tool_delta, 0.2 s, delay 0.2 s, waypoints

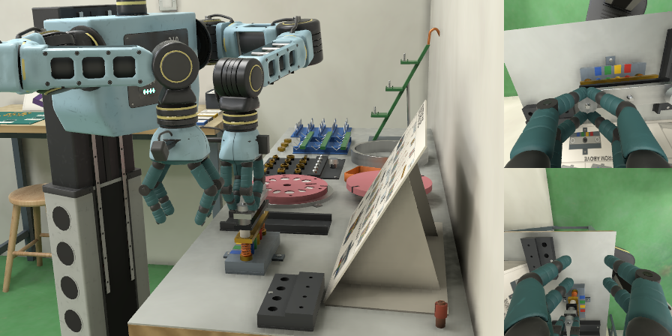R -114 311 940, 0 100 0, -98 0 22, 45, tips 19 -31 131, 19 30 131, -19 30 131, -19 -30 131. L -27 353 1101, 0 100 0, 32 0 95, 0, tips 19 5 130, 19 -7 131, -19 -7 130, -19 5 131. Base. Camera 1302, -1 25 97, 100 4 0

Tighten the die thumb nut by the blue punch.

R499500500500500501499t500501499i500500500m500500500r500500500 L501500499500500491501t499502499i500501499m500499500r500501499 B500500500
